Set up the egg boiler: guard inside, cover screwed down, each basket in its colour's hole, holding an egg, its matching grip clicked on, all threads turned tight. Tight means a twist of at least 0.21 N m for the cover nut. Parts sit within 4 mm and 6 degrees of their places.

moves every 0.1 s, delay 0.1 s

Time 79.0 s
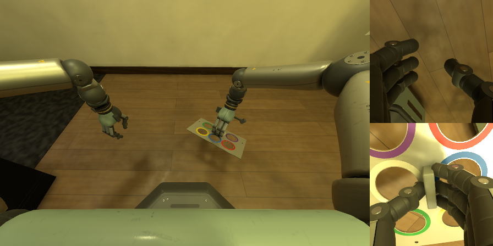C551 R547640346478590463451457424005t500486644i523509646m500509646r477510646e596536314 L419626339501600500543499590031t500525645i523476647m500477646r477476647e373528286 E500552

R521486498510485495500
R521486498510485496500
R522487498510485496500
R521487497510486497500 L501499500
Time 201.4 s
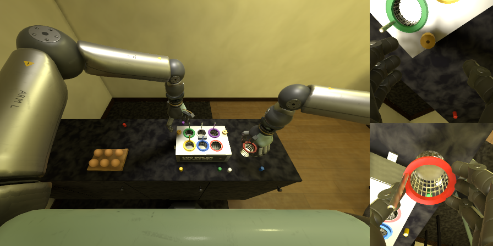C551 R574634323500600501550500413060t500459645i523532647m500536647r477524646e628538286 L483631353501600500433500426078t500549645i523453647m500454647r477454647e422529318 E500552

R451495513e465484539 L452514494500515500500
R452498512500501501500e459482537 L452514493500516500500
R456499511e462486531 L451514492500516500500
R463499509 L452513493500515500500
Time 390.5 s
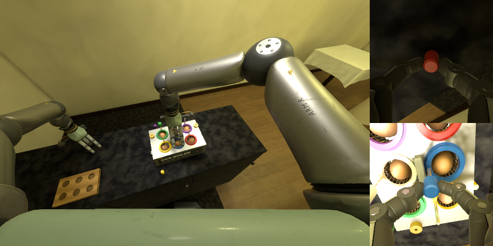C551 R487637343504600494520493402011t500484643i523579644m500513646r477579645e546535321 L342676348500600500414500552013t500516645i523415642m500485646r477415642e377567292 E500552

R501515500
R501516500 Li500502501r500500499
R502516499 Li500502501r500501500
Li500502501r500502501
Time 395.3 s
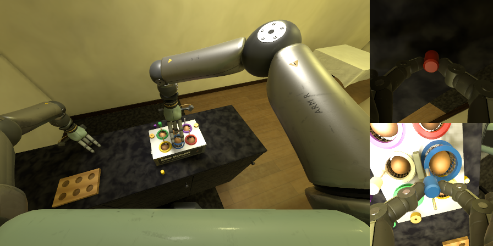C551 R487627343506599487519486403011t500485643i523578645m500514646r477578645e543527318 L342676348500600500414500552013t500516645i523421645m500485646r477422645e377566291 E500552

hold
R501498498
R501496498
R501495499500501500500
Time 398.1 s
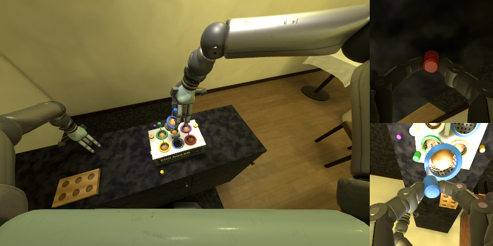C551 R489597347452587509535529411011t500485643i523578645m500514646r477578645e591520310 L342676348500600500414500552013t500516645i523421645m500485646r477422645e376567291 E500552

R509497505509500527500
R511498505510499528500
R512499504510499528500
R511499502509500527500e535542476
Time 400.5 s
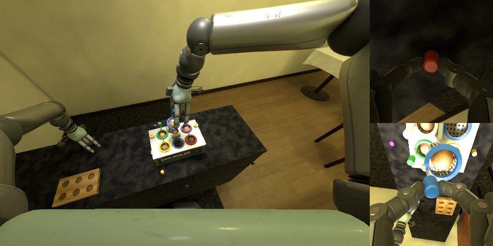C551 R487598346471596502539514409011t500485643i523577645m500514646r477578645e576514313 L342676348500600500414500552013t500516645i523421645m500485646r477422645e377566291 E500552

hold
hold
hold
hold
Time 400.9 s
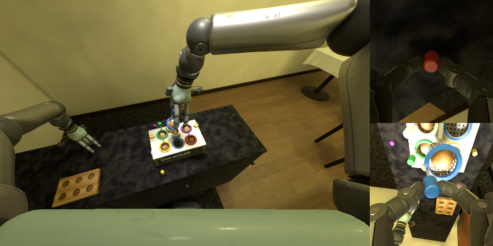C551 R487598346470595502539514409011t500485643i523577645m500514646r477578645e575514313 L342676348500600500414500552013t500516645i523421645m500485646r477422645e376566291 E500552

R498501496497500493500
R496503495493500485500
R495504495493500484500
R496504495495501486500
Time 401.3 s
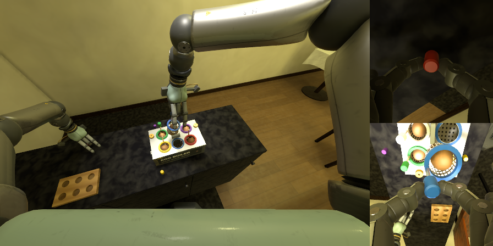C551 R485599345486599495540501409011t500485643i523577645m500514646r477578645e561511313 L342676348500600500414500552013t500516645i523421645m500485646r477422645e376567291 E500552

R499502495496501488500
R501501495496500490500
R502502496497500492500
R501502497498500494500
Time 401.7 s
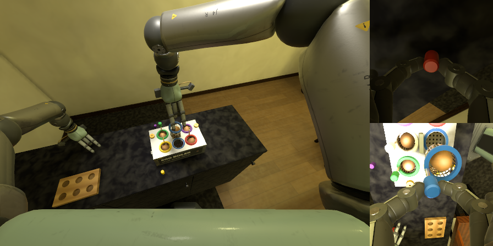C551 R485600343502599489539489409011t500485643i523577645m500514646r477578645e546510311 L342676348500600500414500552013t500516645i523421645m500485646r477422645e377566291 E500552

R500503497499501495500e477498494
R500506497499502496500
R502514498499504498500e490503499
R504523499500507499500e497509504
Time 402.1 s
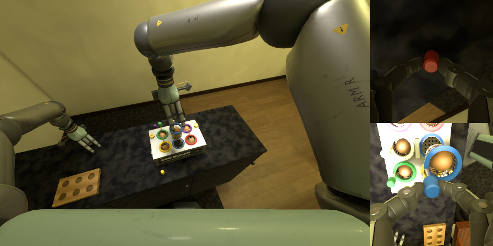C551 R485603343508599487535485408011t500485643i523577645m500514646r477578645e540510310 L342676348500600500414500552013t500516645i523421645m500485646r477422645e377566291 E500552

R505526500501509500500e501514508
R504526500500509501500
R503525500500508501500
R503523499500508500500
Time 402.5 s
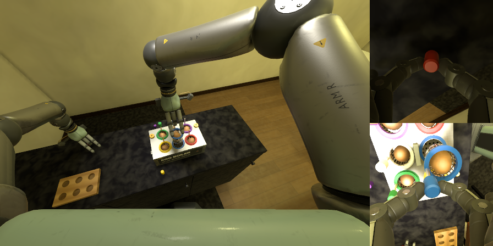C551 R486615343506599486522485404011t500485643i523577645m500514646r477578645e542517314 L342676348500600500414500552013t500516645i523421645m500485646r477422645e376566291 E500552

R502516498500506500500
R502510498
hold
hold
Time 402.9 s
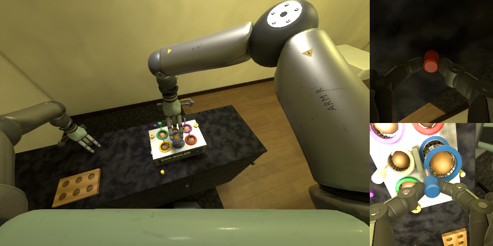C551 R486620343505599486517485403011t500485643i523577645m500514646r477578645e543520316 L342676348500600500414500552013t500516645i523421645m500485646r477422645e377566291 E500552

hold
hold
hold
R503500499
hold
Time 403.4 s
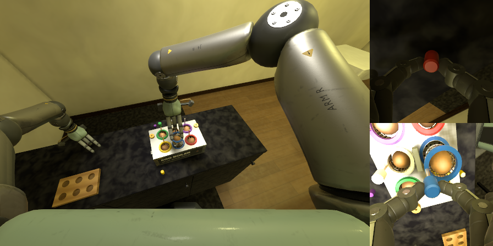C551 R486620343505599486517485403011t500485643i523577645m500514646r477578645e543520316 L342676348500600500414500552013t500516645i523421645m500485646r477422645e377566291 E500552

hold
hold
R502495498501502499500
R503490498502505499500
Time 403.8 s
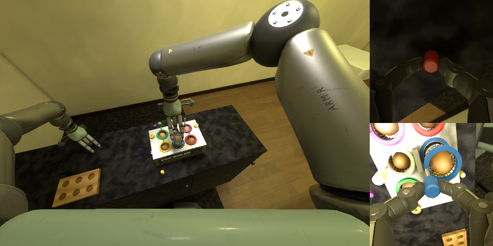C551 R487619343505599486517485403011t500485643i523577645m500514646r477578645e543520315 L342676348500600500414500552013t500516645i523421645m500485646r477422645e377566291 E500552

R505483499501512499500
R507478499500519500500
R507475499500522500500e512488496
R508475499500523500500e510484494
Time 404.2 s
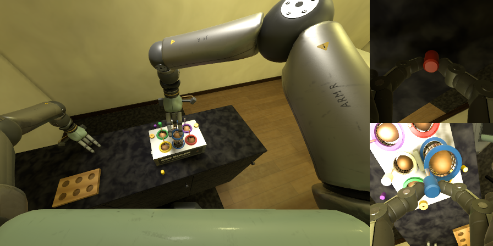C551 R489611343503599486495486401011t500485643i523577645m500514646r477578645e549516315 L342676348500600500414500552013t500516645i523421645m500485646r477422645e377566291 E500552

R508475498500523500500e511485494
R507477497500522502500e519494498
R507487501501513513500e545508505
R509498505502504524500
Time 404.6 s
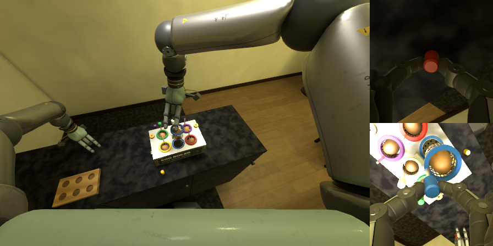C551 R491600343495599487464486408011t500485643i523577645m500514646r477578645e562514315 L342676348500600500414500552013t500516645i523421645m500485646r477422645e377566291 E500552

R510502508503500530500
R509502508504499531500
R507502507504500531500
R505502506504500530500
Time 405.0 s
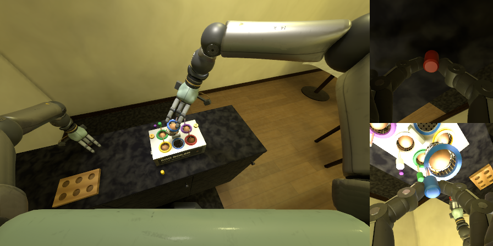C551 R493601347453588492471476407011t500485643i523577645m500514646r477578645e594530312 L342676348500600500414500552013t500516645i523421645m500485646r477422645e376567291 E500552

R504502506504500530500
R505502506504500530500
R506502507505500530500e534543479
R507503507505500530500e526541480
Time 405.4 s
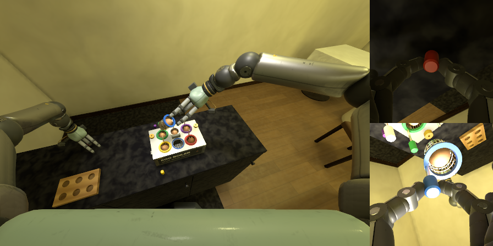C551 R494601351420560496483471406011t500485643i523577645m500514646r477578645e614549304 L342676348500600500414500552013t500516645i523421645m500485646r477422645e377567291 E500552

R505502504504500530500
R502502502503500528500
R501501500503500518500
hold
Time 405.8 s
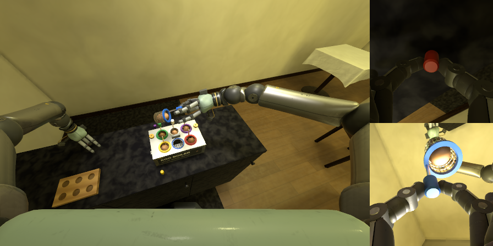C551 R495601353403524499494472404011t500485643i523577645m500514646r477578645e619565298 L342676348500600500414500552013t500516645i523421645m500485646r477422645e376567291 E500552

hold
R500500498500500501500
hold
hold
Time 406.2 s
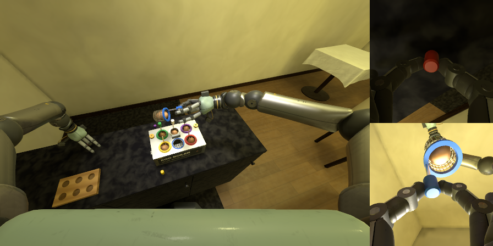C551 R495600353402521499495473404011t500485643i523577645m500514646r477578645e619565298 L342676348500600500414500552013t500516645i523421645m500485646r477422645e376567291 E500552

hold
R501501499
R501501499500500501500
R501501499501500505500
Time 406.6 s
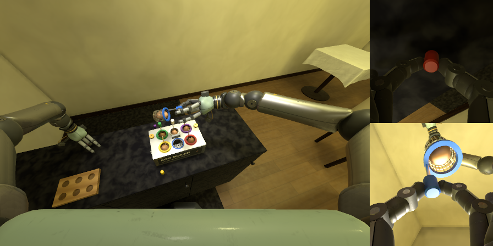C551 R495600353402521499495473404011t500485643i523577645m500514646r477578645e619566298 L342676348500600500414500552013t500516645i523421645m500485646r477422645e376567291 E500552

R501500499501500510500
R501500498501500512500
R501501498502500511500
R501501498502500510500
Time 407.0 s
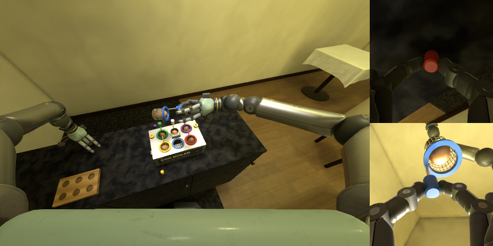C551 R495600353400508499499474403011t500485643i523577645m500514646r477578645e619573296 L342676348500600500414500552013t500516645i523421645m500485646r477422645e376567291 E500552

R500500499501501510500
R500501499501501510500
R501500498504500509500
R502495499521501503500
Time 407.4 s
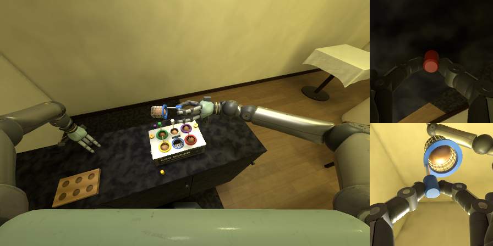C551 R495600353400494500502477403011t500485643i523577645m500514646r477578645e617579295 L342676348500600500414500552013t500516645i523421645m500485646r477422645e376567291 E500552

R502490498540503496500
R502487495550505492500e508468504
R501487492551505490500
R500488490551503489500
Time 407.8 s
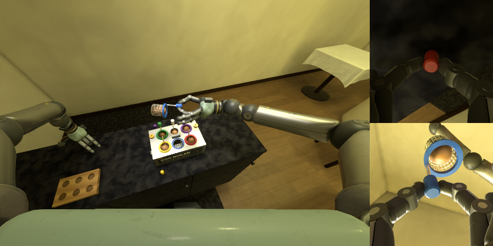C551 R495596352400500502498535407011t500485643i523577645m500514646r477578645e620568296 L342676348500600500414500552013t500516645i523421645m500485646r477422645e376567291 E500552

R500491488551502488500
R499494487550501487500
R499495488547500487500
R501499496511500495500
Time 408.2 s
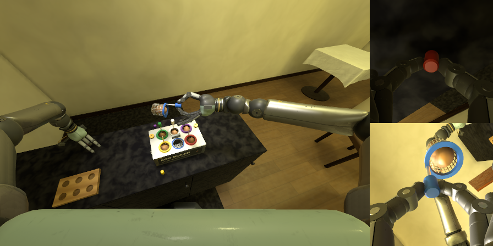C551 R494592348401513511508590457011t500485643i523577645m500514646r477578645e624558294 L342676348500600500414500552013t500516645i523421645m500485646r477422645e376567291 E500552

R502503506472501505500e494504506
R503507511453500510500e490514509
R503509511449499512500e491520507
R503511508449499512500
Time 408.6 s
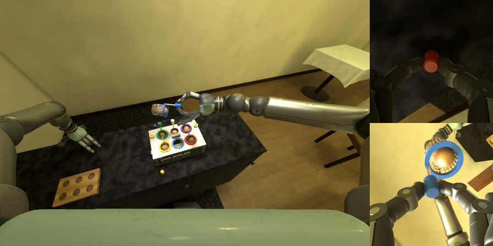C551 R495593351401511506503567426011t500485643i523577645m500514646r477578645e621563296 L342676348500600500414500552013t500516645i523421645m500485646r477422645e377567291 E500552

R502512505449499511500
R501513502449498509500
R501513500449498508500
R500514498449499507500
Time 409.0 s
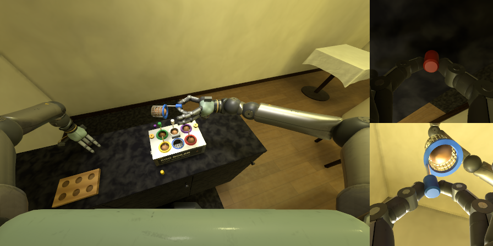C551 R495599353400498499501494400011t500485643i523577645m500514646r477578645e618576296 L342676348500600500414500552013t500516645i523421645m500485646r477422645e376567291 E500552

R500514495448499505500t500529484m500452463
R500513493447499504500e499518492
R500511490448499504500
R501509488448500505500
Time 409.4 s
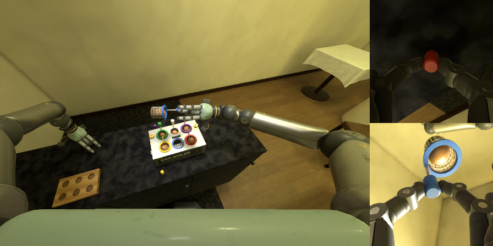C551 R495604351400492502505424435011t500485643i523577645m500514646r477578645e618585291 L342676348500600500414500552013t500516645i523421645m500485646r477422645e376567291 E500552

R501506487454501505500
R501501496489500501500
R501496506529499497500
R501493511550499496500e495479519
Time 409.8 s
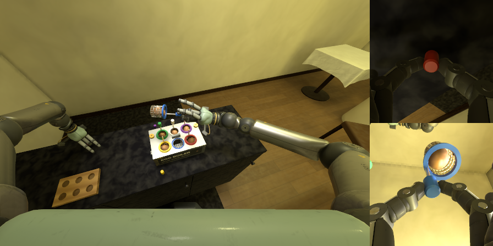C551 R495605349401491506507406465011t500485643i523577645m500514646r477578645e618588290 L342676348500600500414500552013t500516645i523421645m500485646r477422645e376567292 E500552

R502491510553500496500
R502488506553501496500
R502487502553501496500
R503486500552501494500
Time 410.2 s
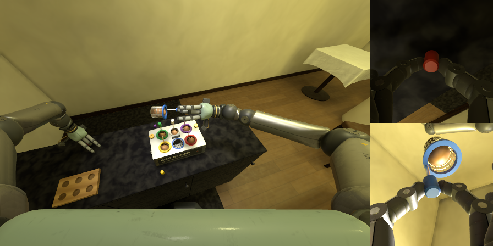C551 R495601353400495500502460408011t500485643i523577645m500514646r477578645e618578295 L342676348500600500414500552013t500516645i523421645m500485646r477422645e376567291 E500552

R502486498553502493500e505468507
R501487495553501491500e506468504
R500487493552501490500e508469500
R500489490552500488500e508470498
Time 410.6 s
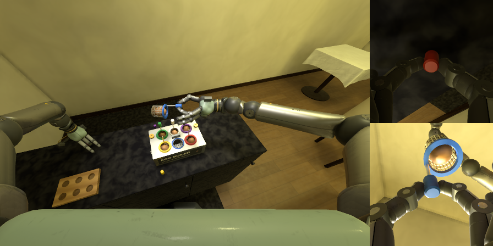C551 R495595352400506503500538408011t500485643i523577645m500514646r477578645e621565296 L342676348500600500414500552013t500516645i523421645m500485646r477422645e376567291 E500552

R499491487553499487500
R499493486552498487500
R498496485552497488500
R499499485553496489500e505486495
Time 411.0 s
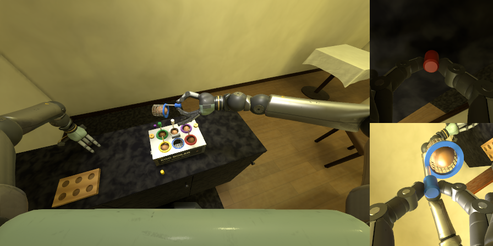C551 R494591348403519512514592462011t500485643i523577645m500514646r477578645e624555294 L342676348500600500414500552013t500516645i523421645m500485646r477422645e376567291 E500552

R499502485553496490500e504490496
R499505486553495492500
R500508487552495494500
R501510488553495495500
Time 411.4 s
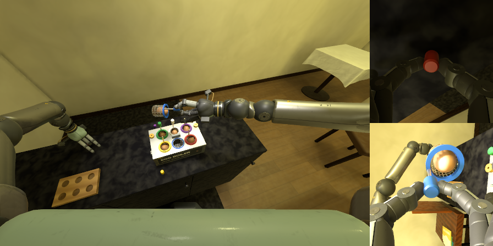C551 R493592342404519522527587541011t500484643i523577645m500513646r477578645e626554292 L342676348500600500414500552013t500516645i523421645m500485646r477422645e376566291 E500552

R502511490550496496500e499513500
R501508493533498497500
hold
hold
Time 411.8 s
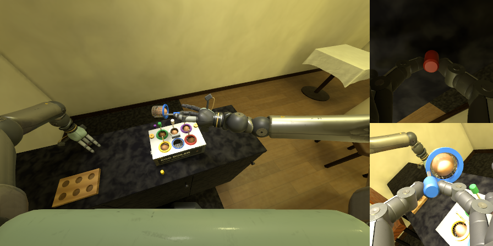C551 R493596339404509527528548583011t500484643i523577645m500513646r477578645e626559292 L342676348500600500414500552013t500516645i523421645m500485646r477422645e376567291 E500552

hold
hold
R500500499499499489500
R499500499497499478500
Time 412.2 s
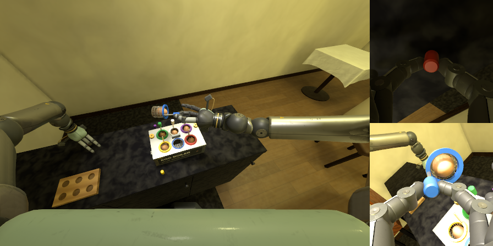C551 R492597339405516526531547583011t500484643i523577645m500513646r477578645e626556292 L342676348500600500414500552013t500516645i523421645m500485646r477422645e376567291 E500552

R498499497497500473500
R496500495497500472500
R494500494496500471500e469444521
R493500493496500471500e456439523
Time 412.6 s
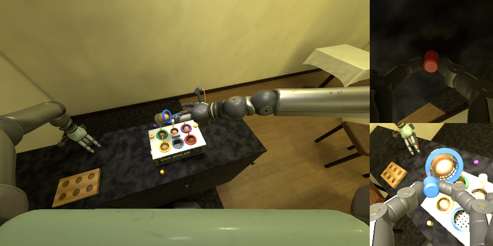C551 R490597337419554524548535580011t500484643i523577645m500513646r477578645e618535299 L342676348500600500414500552013t500516645i523421645m500485646r477422645e376567291 E500552

R493501492496500471500
R494501492497500471500
R494501491497501470500
R494502491496501473500
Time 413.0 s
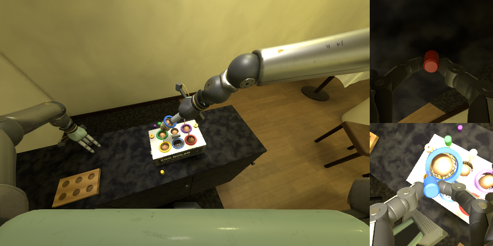C551 R488598334451585520560516579011t500484643i523577645m500513646r477578645e593512306 L342676348500600500414500552013t500516645i523421645m500485646r477422645e377567291 E500552

R497501494497500483500
R501500497499500494500
hold
hold
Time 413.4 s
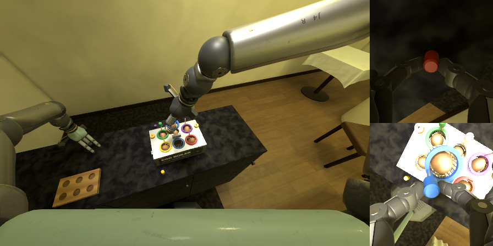C551 R488599333465592518562508578011t500484643i523577645m500513646r477578645e582506307 L342676348500600500414500552013t500516645i523421645m500485646r477422645e377567291 E500552

hold
R499501498
R497501498
R498502498
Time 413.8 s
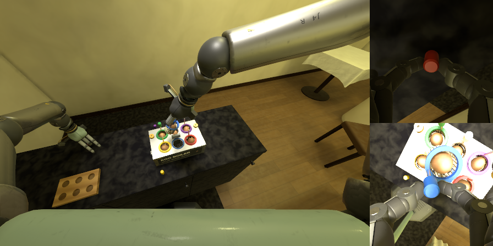C551 R487599333465592518562508578011t500484643i523577645m500513646r477578645e581506307 L342676348500600500414500552013t500516645i523421645m500485646r477422645e377567291 E500552

hold
R502501499
hold
hold
